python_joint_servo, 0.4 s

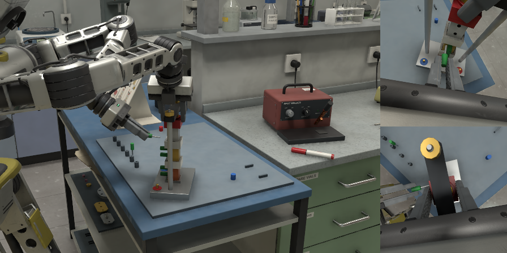R joints 101 10 -92 70 -70 74 -28, 503 63 222, 2 38 -92, 100 -5 0, 44. L joints 108 25 -118 137 -143 88 121, 419 79 161, 80 -1 -60, 0 -100 2, 10. Torso joints 431. Base. Camera 627 -1059 607, -6 94 -34, 100 7 0
right.servo_j([1.762, 0.180, -1.598, 1.230, -1.215, 1.292, -0.481])
right.gripper.move(0.044)
left.servo_j([1.882, 0.445, -2.054, 2.387, -2.488, 1.528, 2.115])
left.gripper.move(0.010)
torso.move(0.431)
base.move(0.000, 0.000, 0.000)

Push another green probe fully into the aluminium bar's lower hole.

right.servo_j([1.752, 0.176, -1.606, 1.227, -1.220, 1.289, -0.484])
right.gripper.move(0.035)
left.servo_j([1.875, 0.394, -2.115, 2.401, -2.645, 1.581, 2.171])
left.gripper.move(0.006)
torso.move(0.432)
